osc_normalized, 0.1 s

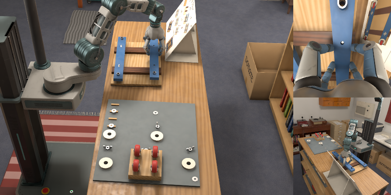R 536 334 68, -1 -1 -100, 71 -70 0, 66, tips 0 -42 156, 43 0 157, 0 43 157, -42 0 157. Base. Camera 495 -1463 1308, 0 75 -67, 100 2 2

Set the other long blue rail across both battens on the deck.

[0.000, 0.001, -0.015, 0.000, 0.000, 0.000, 0.36, 0.000, 0.000, 0.000, 0.000, 0.000, 0.000, 0.000, 0.000, 0.000, 0.000, 0.000, 0.000, 0.000, 0.000, 0.000]
